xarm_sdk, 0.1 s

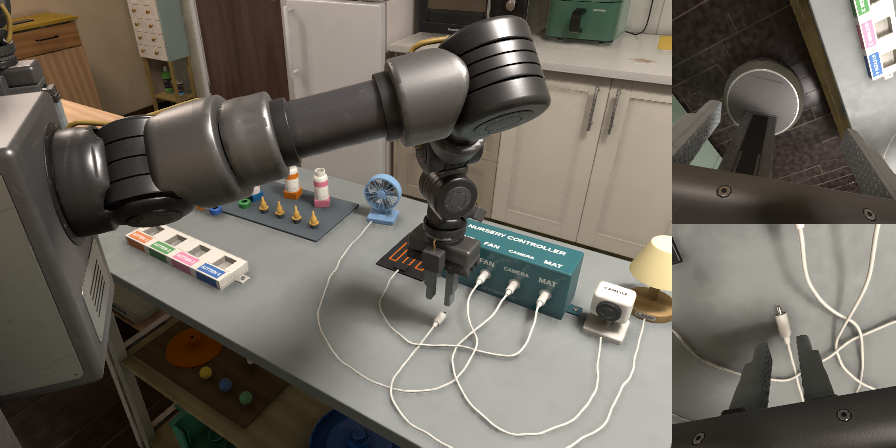R 166 -675 67, 0 0 -100, -79 -61 0, 24. L 383 -55 366, 0 0 -100, 0 -100 0, 110. Base. Camera -495 -328 665, 83 -21 -52, -27 -96 -5
right.set_servo_cartesian([166.2, -675.5, 67.5, 179.9, 0.1, -52.6])
right.set_gripper_position(188)
left.set_servo_cartesian([383.1, -54.6, 365.5, -179.9, 0.0, 0.0])
left.set_gripper_position(850)
base.move(0.0, 0.0, 0.0)

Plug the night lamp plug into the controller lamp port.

right.set_servo_cartesian([166.2, -675.2, 62.1, 180.1, 0.1, -52.5])
left.set_servo_cartesian([383.1, -54.6, 365.5, -180.0, 0.0, 0.0])
base.move(0.1, 0.0, 0.0)
